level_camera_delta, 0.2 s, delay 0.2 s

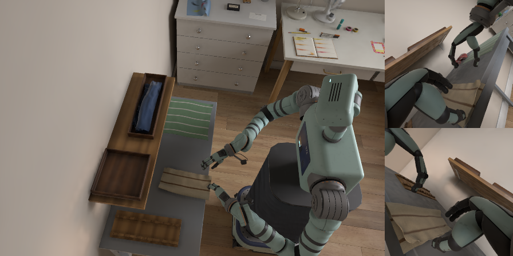R 125 1241 601, -49 83 -27, -78 -56 -28, 46, tips 13 10 105, 17 69 106, 3 69 105. L 150 1247 481, -28 87 40, 64 48 -60, 46, tips 13 -10 104, 18 -69 105, 3 -69 106. Base. Camera 2111, 3 83 55, 100 -4 0

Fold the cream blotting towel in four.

R527528476489522511500t500500500i500500500 L497524492519477512500t500500500i500500500 B500500500
